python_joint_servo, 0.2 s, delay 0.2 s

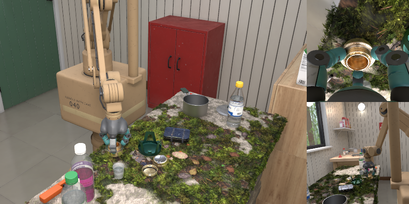R joints -47 49 150 0 90 -46, 400 400 848, 0 0 -100, -5 100 0, 51, tips 0 -34 120, 32 18 121, -32 19 121. Torso joints 124. Camera 1204 1071 1550, -76 -47 -45, -54 84 2
arm.servo_j([-0.826, 0.860, 2.617, -0.001, 1.571, -0.795])
arm.gripper.move(0.051)
arm.move_thumb(0.000, -0.034, 0.120)
arm.move_index(0.032, 0.018, 0.121)
arm.move_middle(-0.032, 0.019, 0.121)
torso.move(0.124)

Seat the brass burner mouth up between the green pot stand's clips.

arm.servo_j([-0.878, 0.733, 2.492, -0.001, 1.571, -0.743])
arm.gripper.move(0.034)
arm.move_thumb(0.000, -0.019, 0.113)
arm.move_index(0.012, 0.007, 0.110)
arm.move_middle(-0.013, 0.007, 0.110)
